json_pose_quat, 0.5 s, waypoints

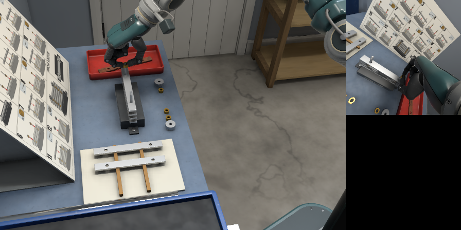R 426 -527 98, 0 0 -100, 92 -38 0, 2, tips 17 34 106, 18 57 108, 6 45 63, -10 42 56, -22 42 51. Camera 825 211 782, -42 -56 -72, -82 57 5
{"arm": {"position": [0.426, -0.527, 0.098], "rotation": [0.000, 0.832, 0.555, 0.000], "gripper": 0.002, "thumb": [0.017, 0.034, 0.106], "index": [0.018, 0.057, 0.108], "middle": [0.006, 0.045, 0.063], "ring": [-0.010, 0.042, 0.056], "little": [-0.022, 0.042, 0.051]}}

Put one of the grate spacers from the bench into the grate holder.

{"arm": {"position": [0.426, -0.527, 0.084], "gripper": 0.000, "thumb": [0.018, 0.040, 0.103], "index": [0.020, 0.050, 0.104], "ring": [-0.011, 0.042, 0.057]}}
